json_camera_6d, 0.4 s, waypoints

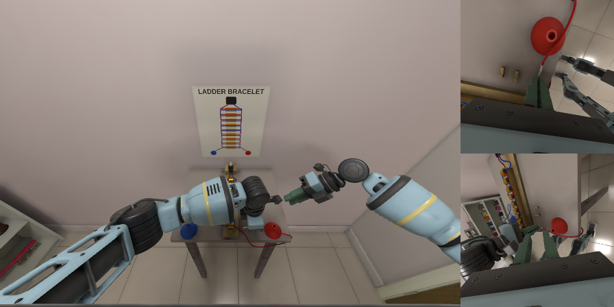R 212 164 544, -70 54 46, 71 53 45, 23. L 82 273 578, 5 78 63, 4 63 -78, 3. Base. Head 0 40. Camera 621, 0 -77 -64
{"right": {"position": [0.212, 0.164, 0.544], "rotation": [0.003, -0.648, 0.762, 0.714, 0.535, 0.452], "gripper": 0.023}, "left": {"position": [0.082, 0.273, 0.578], "rotation": [0.998, -0.069, -0.001, 0.042, 0.628, -0.777], "gripper": 0.003}, "base": [0.000, 0.000, 0.000], "head": [0.000, 0.699]}

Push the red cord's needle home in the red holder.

{"right": {"position": [0.196, 0.167, 0.541], "rotation": [0.003, -0.647, 0.762, 0.714, 0.535, 0.452], "gripper": 0.023}, "left": {"position": [0.088, 0.247, 0.558], "rotation": [0.874, -0.480, 0.073, 0.312, 0.441, -0.841], "gripper": 0.000}, "base": [0.000, 0.000, 0.000], "head": [0.000, 0.699]}
